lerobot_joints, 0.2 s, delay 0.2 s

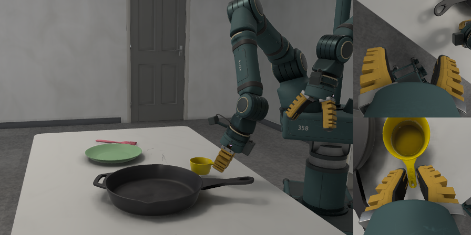R joints 19 46 3 102 -70 49 -39, 524 -374 56, -7 -40 -91, -99 17 0, 15. L joints -27 52 6 86 -24 39 17, 576 -149 211, 17 -24 -95, -52 -85 12, 70. Torso joints 76. Camera 1555 -266 413, -95 -23 -21, -24 97 2
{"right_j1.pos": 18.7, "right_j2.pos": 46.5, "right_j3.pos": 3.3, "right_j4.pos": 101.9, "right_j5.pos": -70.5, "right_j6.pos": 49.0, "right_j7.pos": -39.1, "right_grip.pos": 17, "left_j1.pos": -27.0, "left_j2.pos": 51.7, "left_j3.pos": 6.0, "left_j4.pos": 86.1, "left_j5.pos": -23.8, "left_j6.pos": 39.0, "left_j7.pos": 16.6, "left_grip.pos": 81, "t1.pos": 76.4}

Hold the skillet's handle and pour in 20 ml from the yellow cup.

{"right_j1.pos": 18.9, "right_j2.pos": 43.5, "right_j3.pos": 4.6, "right_j4.pos": 100.8, "right_j5.pos": -67.7, "right_j6.pos": 51.3, "right_j7.pos": -44.0, "right_grip.pos": 13, "left_j1.pos": -26.8, "left_j2.pos": 52.2, "left_j3.pos": 6.5, "left_j4.pos": 85.7, "left_j5.pos": -23.9, "left_j6.pos": 38.8, "left_j7.pos": 15.7, "left_grip.pos": 80, "t1.pos": 76.4}
